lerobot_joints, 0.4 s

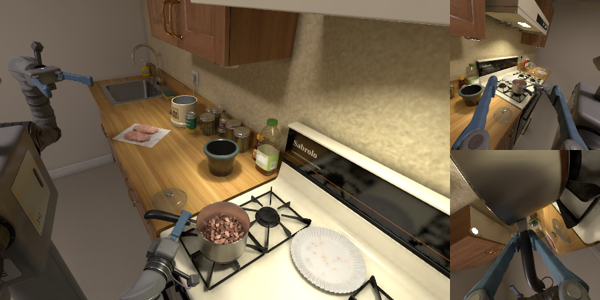R joints -5 16 10 136 -123 73 -129, 461 -132 133, 61 79 -7, -30 14 -94, 11. L joints -5 61 85 143 -65 82 -14, 224 264 447, 58 -81 -7, -81 -58 2, 124. Camera 356 -624 704, 36 75 -55, 91 -42 2
{"right_j1.pos": -4.5, "right_j2.pos": 16.0, "right_j3.pos": 10.0, "right_j4.pos": 135.9, "right_j5.pos": -123.2, "right_j6.pos": 73.1, "right_j7.pos": -129.0, "right_grip.pos": 9, "left_j1.pos": -5.2, "left_j2.pos": 61.2, "left_j3.pos": 84.6, "left_j4.pos": 143.4, "left_j5.pos": -65.1, "left_j6.pos": 81.8, "left_j7.pos": -14.3, "left_grip.pos": 100}

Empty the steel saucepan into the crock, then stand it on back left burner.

{"right_j1.pos": 0.5, "right_j2.pos": 16.7, "right_j3.pos": 9.0, "right_j4.pos": 136.1, "right_j5.pos": -125.6, "right_j6.pos": 74.3, "right_j7.pos": -126.7, "right_grip.pos": 0, "left_j1.pos": -5.2, "left_j2.pos": 61.2, "left_j3.pos": 84.7, "left_j4.pos": 143.4, "left_j5.pos": -65.1, "left_j6.pos": 81.9, "left_j7.pos": -14.3, "left_grip.pos": 100}
